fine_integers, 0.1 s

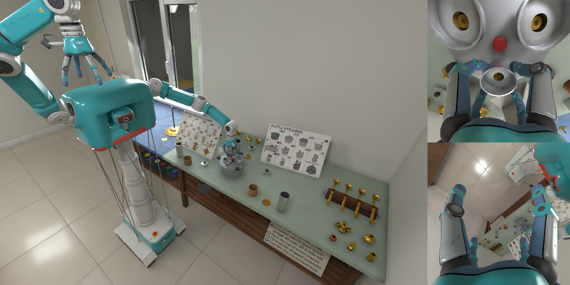R 364 -210 787, 0 0 -100, 0 100 0, 126, tips 0 -73 123, 72 0 123, 0 72 123, -72 0 123. L 512 485 129, 0 1 -100, 15 -99 -1, 54, tips 0 33 122, 33 0 123, 0 -34 123, -33 0 123. Base. Camera 1117 -492 970, -51 66 -55, 79 61 0
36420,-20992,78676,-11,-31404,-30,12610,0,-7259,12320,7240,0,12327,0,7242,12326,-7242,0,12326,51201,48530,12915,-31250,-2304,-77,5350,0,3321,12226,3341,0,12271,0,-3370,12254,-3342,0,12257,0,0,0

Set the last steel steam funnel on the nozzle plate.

36501,-20939,78669,-11,-31406,-24,12610,0,-7253,12323,7235,0,12329,0,7235,12329,-7235,0,12329,51171,48559,12668,-31248,-2299,-44,5621,0,3521,12226,3541,0,12271,0,-3570,12254,-3542,0,12257,0,2,-5
